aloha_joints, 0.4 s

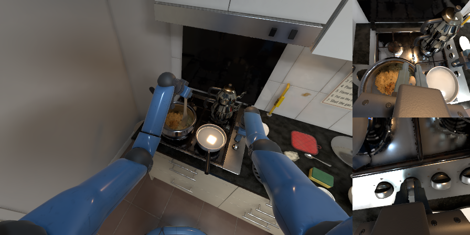R joints 17 46 29 0 -75 -83, 637 -384 87, -1 0 -100, 91 -41 -1, 16. L joints -19 41 78 15 -79 -18, 727 -60 365, 52 -44 -74, -64 -77 1, 14. Torso joints 839. Base. Head 0 50. Camera 107 1 911, 64 0 -77, 0 -100 0
[-0.325, 0.721, 1.366, 0.254, -1.385, -0.321, 0.15, 0.294, 0.806, 0.499, 0.003, -1.315, -1.440, 0.17, 0.839, 0.000, 0.000, 0.000, 0.001, 0.872]

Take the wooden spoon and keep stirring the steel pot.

[-0.326, 0.723, 1.362, 0.253, -1.382, -0.322, 0.00, 0.295, 0.817, 0.477, 0.001, -1.300, -1.436, 0.00, 0.839, 0.000, 0.000, 0.000, 0.004, 0.871]
